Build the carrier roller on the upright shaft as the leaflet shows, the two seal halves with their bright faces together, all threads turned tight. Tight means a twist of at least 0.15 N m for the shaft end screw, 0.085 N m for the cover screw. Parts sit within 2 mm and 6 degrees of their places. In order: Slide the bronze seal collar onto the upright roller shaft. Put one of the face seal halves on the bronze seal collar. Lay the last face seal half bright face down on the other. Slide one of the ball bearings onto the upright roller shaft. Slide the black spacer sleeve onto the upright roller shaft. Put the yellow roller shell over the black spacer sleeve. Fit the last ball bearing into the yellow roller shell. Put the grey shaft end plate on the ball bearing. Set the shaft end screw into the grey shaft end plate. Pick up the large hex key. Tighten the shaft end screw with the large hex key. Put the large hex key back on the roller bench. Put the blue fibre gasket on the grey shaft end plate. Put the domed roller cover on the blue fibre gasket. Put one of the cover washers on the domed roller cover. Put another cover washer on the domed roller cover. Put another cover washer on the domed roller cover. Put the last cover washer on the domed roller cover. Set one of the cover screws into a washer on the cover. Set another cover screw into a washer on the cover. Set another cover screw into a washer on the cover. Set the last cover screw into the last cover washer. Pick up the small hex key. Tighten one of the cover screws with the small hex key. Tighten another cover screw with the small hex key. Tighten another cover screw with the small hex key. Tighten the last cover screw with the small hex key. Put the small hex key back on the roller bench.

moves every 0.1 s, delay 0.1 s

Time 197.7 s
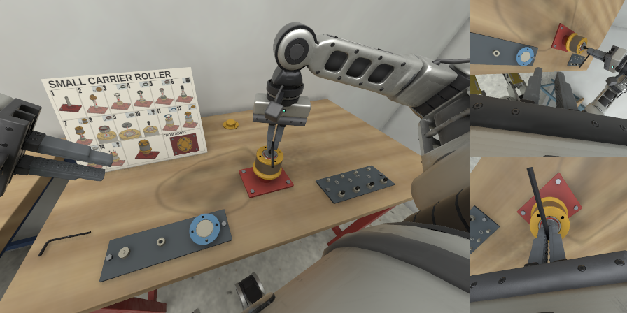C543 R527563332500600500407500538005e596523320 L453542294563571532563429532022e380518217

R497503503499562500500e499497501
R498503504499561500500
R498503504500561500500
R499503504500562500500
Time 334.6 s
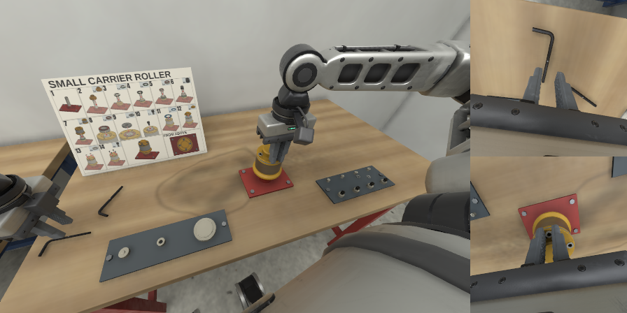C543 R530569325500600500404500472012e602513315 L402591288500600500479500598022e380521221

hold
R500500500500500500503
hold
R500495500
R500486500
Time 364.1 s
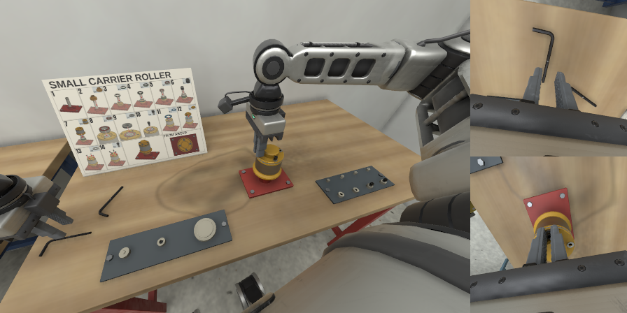C543 R519568331500600500473500596009e591514323 L402591288500600500479500598022e380521221

hold
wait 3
R500500500500500500510
R500500500500500500505
hold
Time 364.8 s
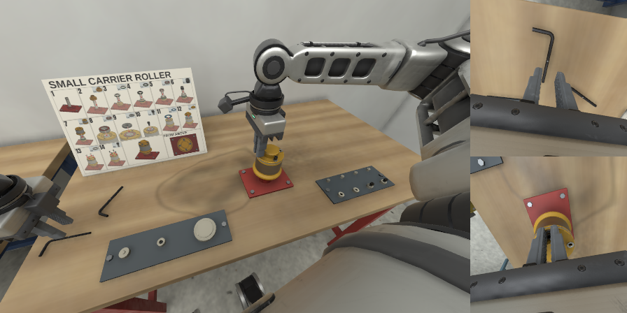C543 R519568331500600500473500596019e591514323 L402591288500600500479500598022e380521221

R500494500
R501487500
R512483496500505500500
R527485491500512500500
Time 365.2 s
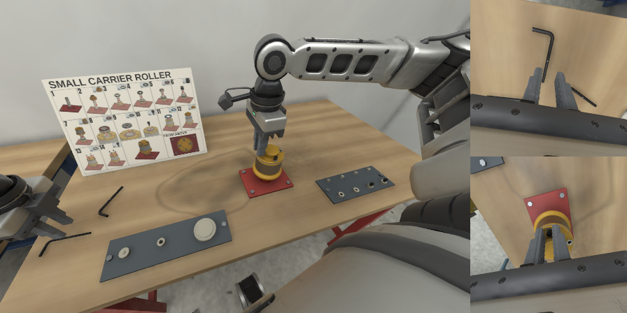C543 R520565331500600500473500596014e592514322 L402591288500600500479500598022e380521221

R543493489500517500500
R555504491500518500503
R560512494500517500500
R560517496499515500500
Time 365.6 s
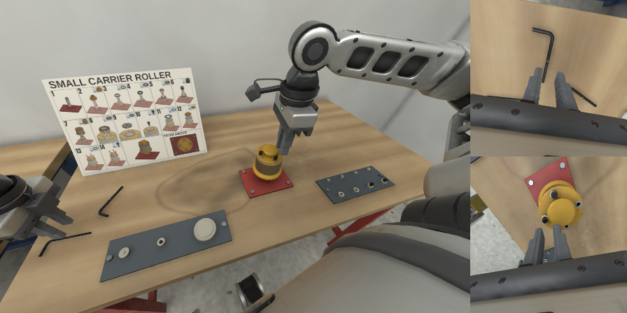C543 R539563327499600501497499600017e611521306 L402591288500600500479500598022e380521221

R559519498499513499500
R559521499500513499500
R559521499500513499500e520524445
R559521499500513500500
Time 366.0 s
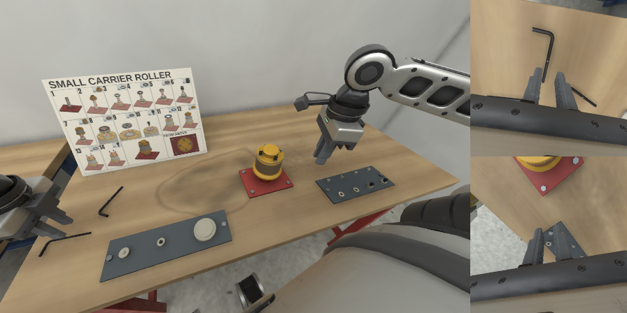C543 R565572326499600500518500598017e623531282 L402591288500600500479500598022e380521221

R558521500500513500500
R559521499500513499503e504511457
R557520499500512499500e501510464
R554520499500512499500e500508469
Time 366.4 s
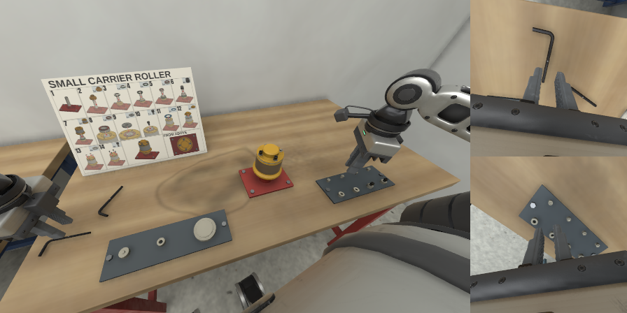C543 R590581326499600500537501593020e626537263 L402591288500600500479500598022e380521221

R544516499500510499500
R531511500500507499500
R517506501
R506502501501501500500
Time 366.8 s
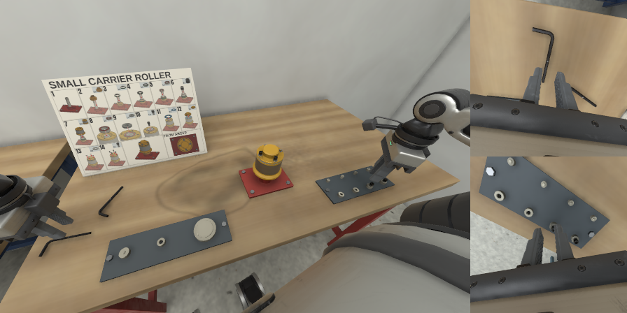C543 R607587326500600499548501588020e626538257 L402591288500600500479500598022e380521221

hold
hold
hold
hold
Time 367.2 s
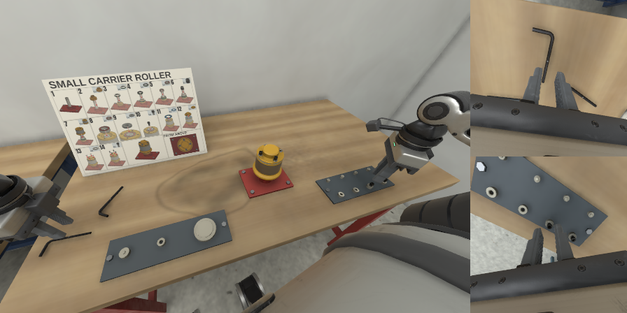C543 R607587326499600500548500587020e626538256 L402591288500600500479500598022e380521221

R500509501500508500500
R500517501499515500500
R501519501499513500500e499505502
R500516500500507499500
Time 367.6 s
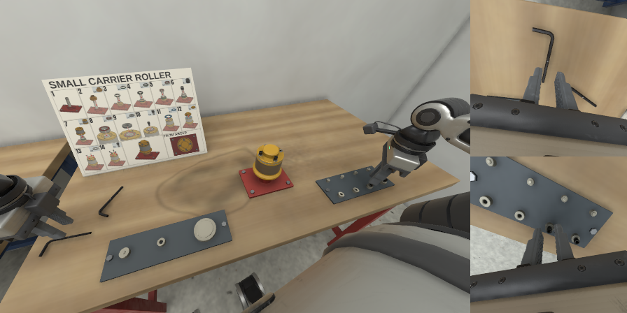C544 R608593326500600499561501579020e625539257 L402591288500600500479500598022e380521221

R500509500
R500503499500501500500
hold
hold
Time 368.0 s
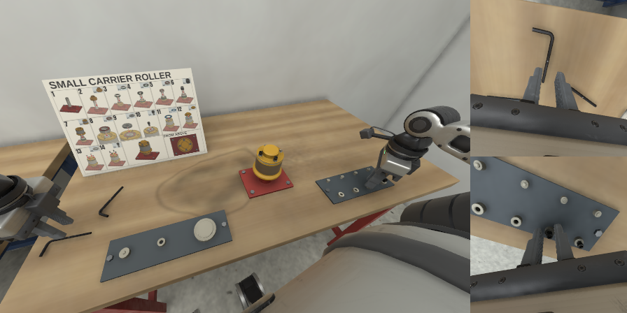C543 R608595326500600500563500578020e625540257 L402591288500600500479500598022e380521221

R500500500500500500481
hold
hold
hold
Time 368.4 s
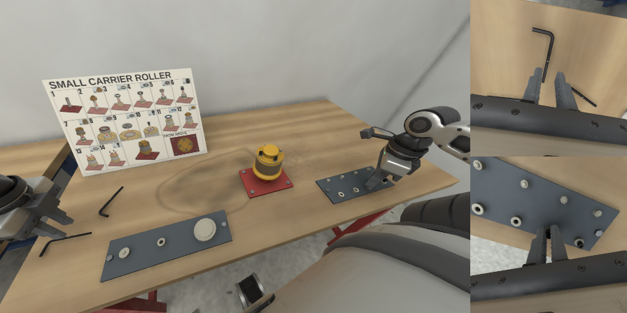C543 R608595326500600500563500578009e625540257 L402591288500600500479500598022e380521221

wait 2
R500489501
R498479501
R485478503500503500500
R470482507500506500500
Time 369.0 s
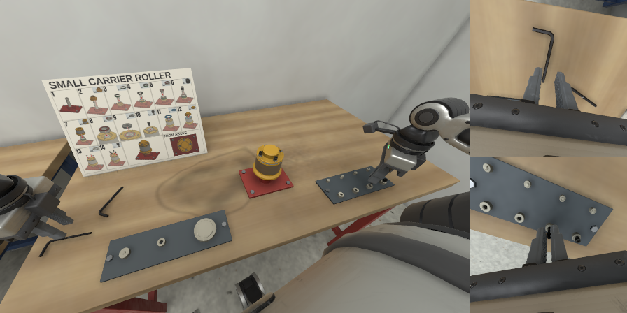C543 R605589327500600500565500576009e626538258 L402591288500600500479500598022e380521221

R457481511500508500500e500496530
R450478513500509500500e499495537
R446476513500509500500e496492544
R446475513500510501500
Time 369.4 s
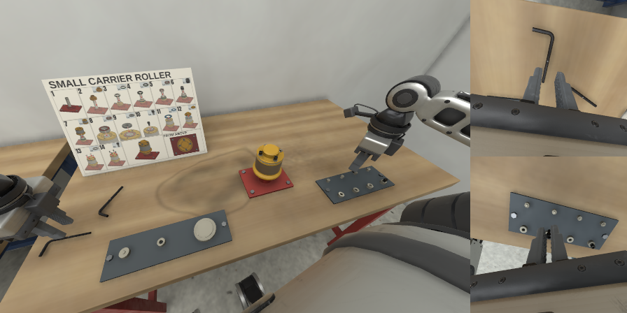C543 R585579332501600500574499568009e625536273 L402591288500600500479500598022e380521221

R446476514500510501500
R446476514500510501500
R445476513500511500500
R446476513500511500500
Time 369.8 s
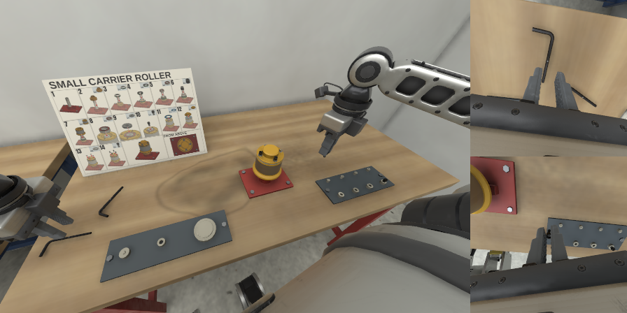C543 R561569337500600500583500556009e618526295 L402591288500600500479500598022e380521221

R446478513500511501500
R445479512500511501500
R445484510500512500500
R447490507501513500500e462478532
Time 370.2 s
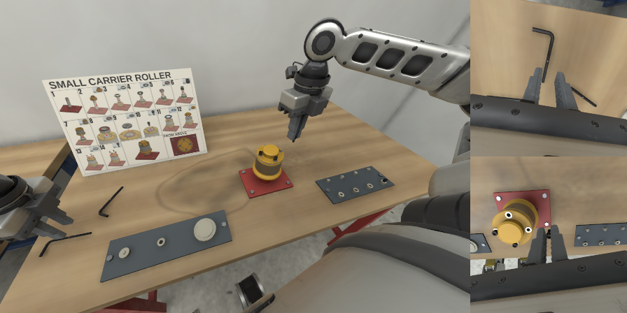C543 R538560342501600500591500541009e603516314 L402591288500600500479500598022e380521221

R460500502501512501500
R475506498500510501500
R489507498500506501500
hold
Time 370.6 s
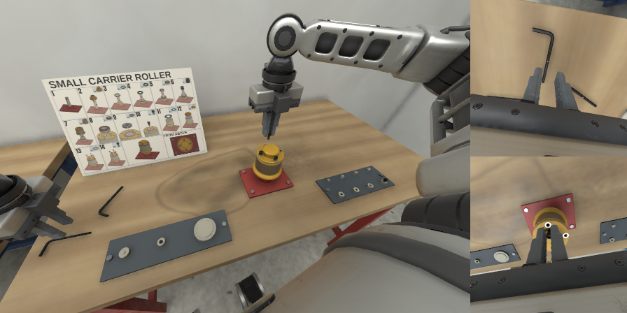C543 R525561342500600500596500528009e594512321 L402591288500600500479500598022e380521221

hold
hold
R501508500
R501515500
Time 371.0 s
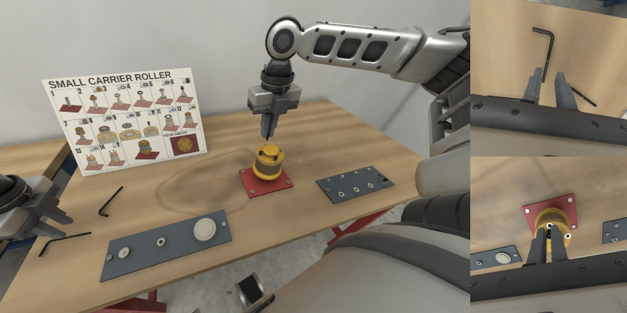C543 R525562342500600500596500528009e594513320 L402591288500600500479500598022e380521221

R501512500
hold
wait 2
R500501501
R500503500
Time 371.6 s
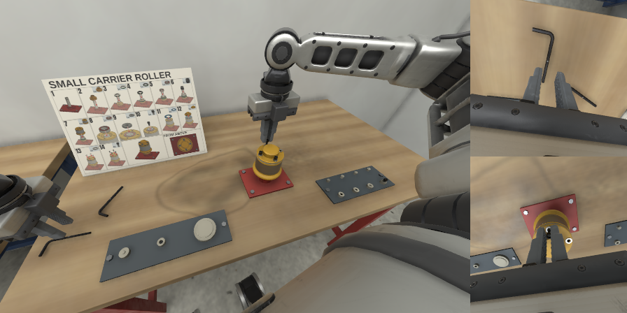C543 R525565342500600500596500528009e594514320 L402591288500600500479500598022e380521221

R500505500
R500506500
R500505500
R500504500
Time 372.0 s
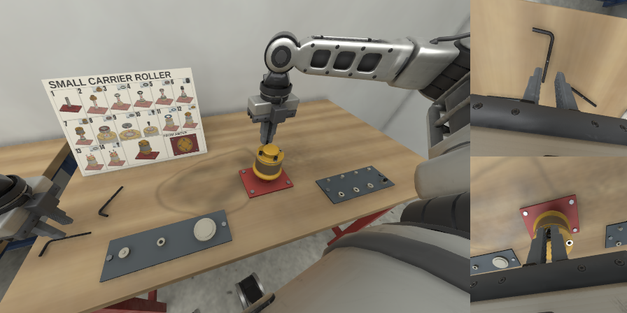C543 R525567342500600500596500528009e594514321 L402591288500600500479500598022e380521221

hold
R499501500
R499501500
R499502500
R500503500
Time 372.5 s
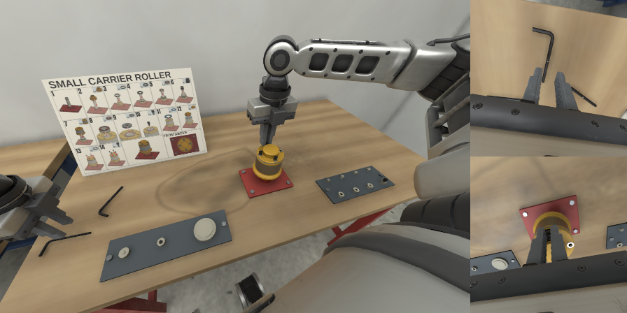C543 R525568342500600500596500528009e594515321 L402591288500600500479500598022e380521221

hold
hold
R500500500
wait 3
R500500500500500500510
R500500500500500500505
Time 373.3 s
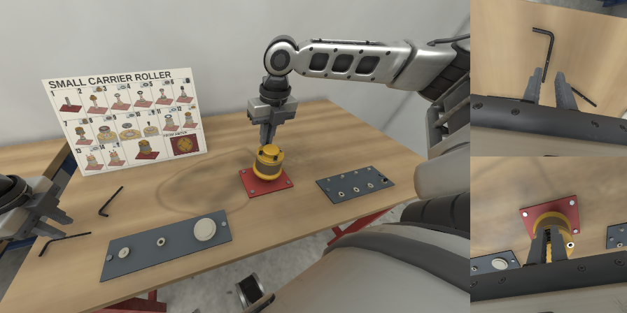C543 R525568342500600500596500528019e594515321 L402591288500600500479500598022e380521221

hold
hold
R500498500
R500492500
R505488500500501500500
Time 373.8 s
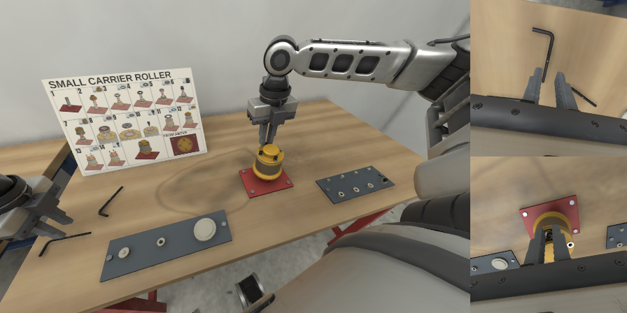C543 R525567342500600500596500528014e594514321 L402591288500600500479500598022e380521221

R520489500500503500500
R537492500499506500500
R551493500499508500500
R557496499500510499500
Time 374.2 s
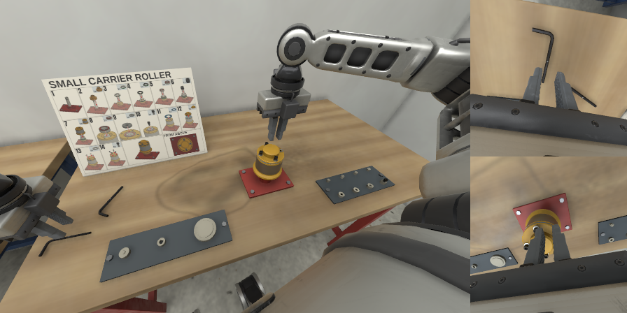C543 R536563342500600500598500522014e604517313 L402591288500600500479500598022e380521221

R559500497500511499500
R560504495500512500500
R559508494500513500500
R558513492500514499503
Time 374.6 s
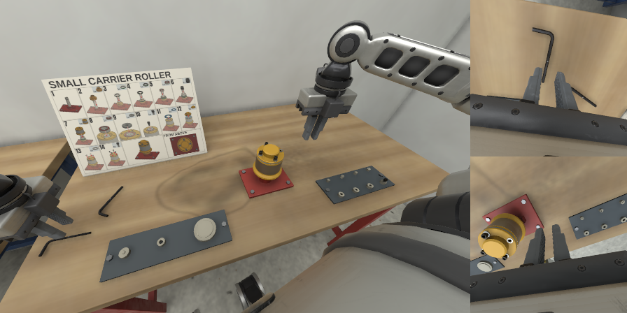C543 R562563341499600500600501505014e618526295 L402591288500600500479500598022e380521221

R556518491500514499500e516523458
R556521490500514499500
R554523490500514500500
R554523490500515499500e508506460
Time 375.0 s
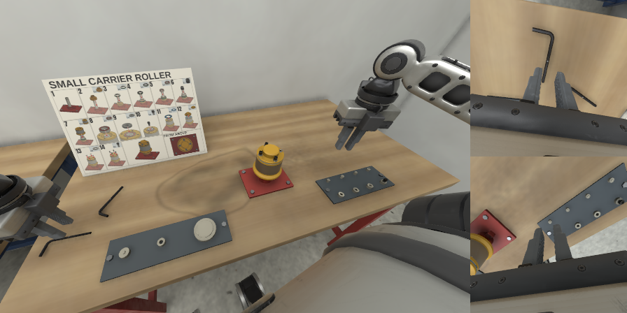C543 R586572337499600500599501484017e624535276 L402591288500600500479500598022e380521221

R554523490500515499500e505502465
R554522489500514499503e502506470
R552522490500514500500
R546519491500512500500
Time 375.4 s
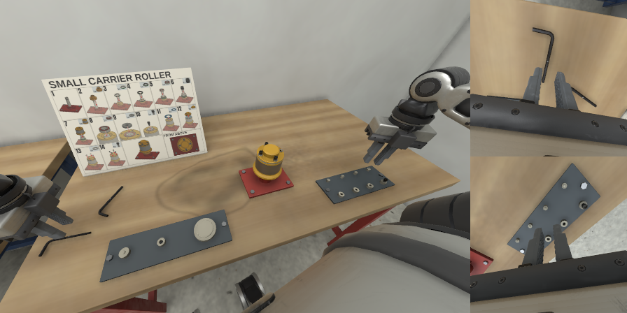C543 R609581333500600500593500463020e626537263 L402591288500600500479500598022e380521221

R534514493500509499500
R521509496500506499500
R509504498
hold
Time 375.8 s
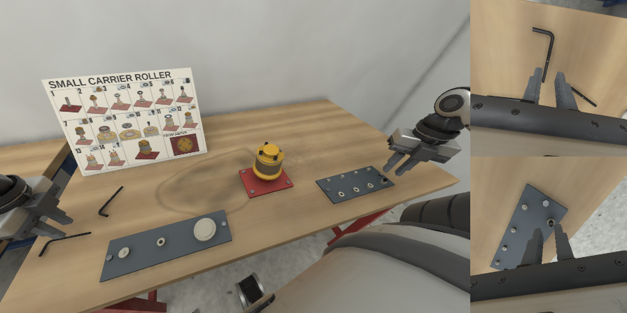C543 R622587331500600500588500452020e626537259 L402591288500600500479500598022e380521221

hold
R500509501500509500500
R500518501500516500500
R500519501500513500500e499506499
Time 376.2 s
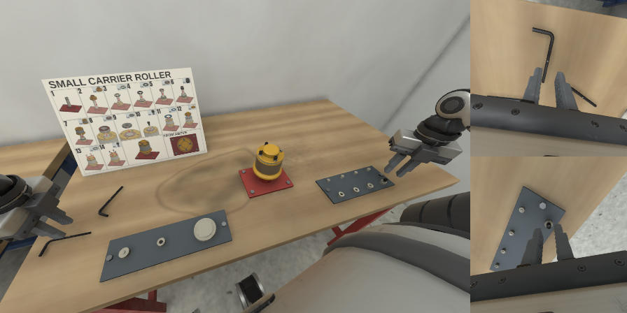C543 R623590331500600499583500444020e626538259 L402591288500600500479500598022e380521221

R500515500501506500500
R500509500501502500500
hold
R500500500500500500500
